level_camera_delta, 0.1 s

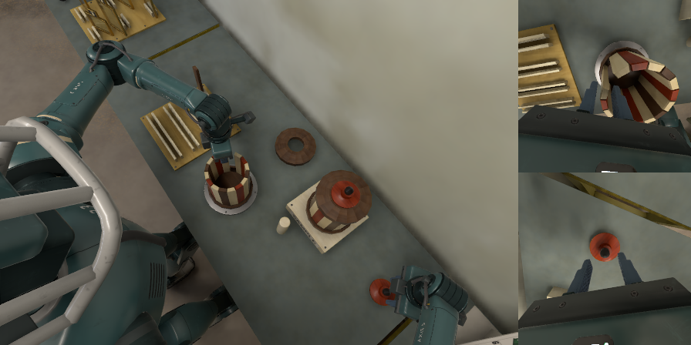R 368 797 -11, -1 100 0, -36 0 -93, 47. L -89 727 351, 0 100 0, 23 0 -97, 26. Base. Camera 871, 2 93 38, 100 -2 0

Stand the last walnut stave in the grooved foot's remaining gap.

R500500500 L500497500
